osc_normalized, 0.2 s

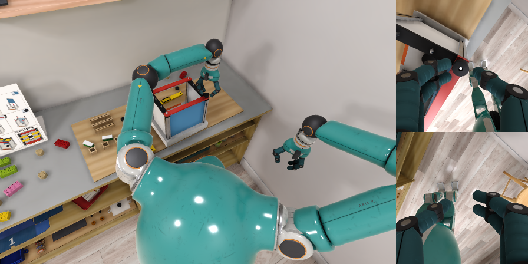R 298 -242 264, 3 1 -100, -6 -100 -1, 31, tips 0 -25 145, 12 23 147, -12 23 147. L 549 155 271, 0 0 -100, -20 -98 0, 30, tips 0 24 145, 12 -23 146, -12 -23 147. Base. Camera -240 -3 1001, 59 13 -79, 32 -94 8

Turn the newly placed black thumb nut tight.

[0.000, 0.000, 0.000, 0.000, 0.000, 0.000, 0.52, 0.000, 0.000, 0.000, 0.000, 0.000, 0.000, 0.000, 0.000, 0.000, 0.004, 0.000, 0.000, -0.001, 0.000, 0.694, 0.52, 0.000, 0.000, 0.000, 0.000, 0.000, 0.000, 0.000, 0.000, 0.000, 0.000, 0.000, 0.000]
